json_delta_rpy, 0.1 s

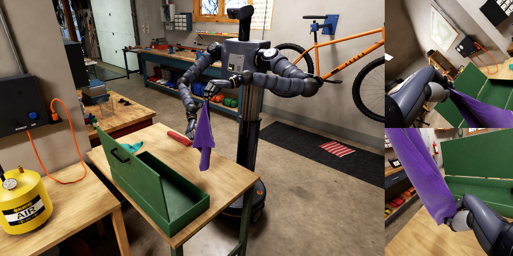R 528 77 209, -10 70 -70, 99 15 1, 0, tips 18 41 124, 22 51 126, 7 47 125, -12 47 122, -28 49 109. L 577 180 515, 57 -24 -79, -63 48 -61, 0, tips 15 -43 124, 22 -52 126, 3 -48 125, -13 -47 122, -28 -49 110. Base. Camera 1371 953 926, -59 -66 -46, -74 68 -2

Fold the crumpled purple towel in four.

{"right": {"position": {"x": -0.8, "y": -6.7, "z": 5.7}, "rotation": {"roll": -1.6, "pitch": -1.0, "yaw": -0.2}}, "left": {"position": {"x": -3.1, "y": 8.0, "z": -5.6}, "rotation": {"roll": 0.2, "pitch": 0.9, "yaw": 2.2}}}
